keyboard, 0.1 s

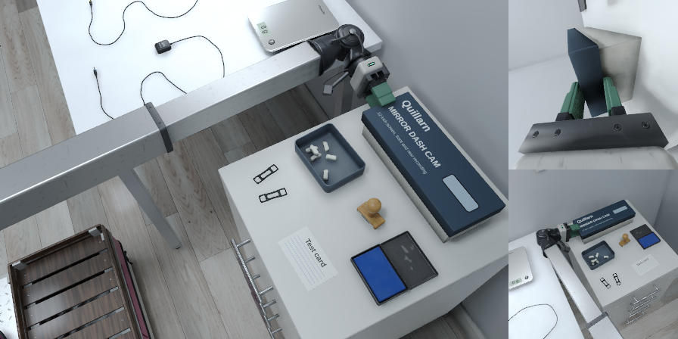R 228 849 669, 40 26 -88, -11 97 24, 33. Camera 924, -8 86 51, 100 10 0

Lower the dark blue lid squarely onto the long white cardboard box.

> f4 x5
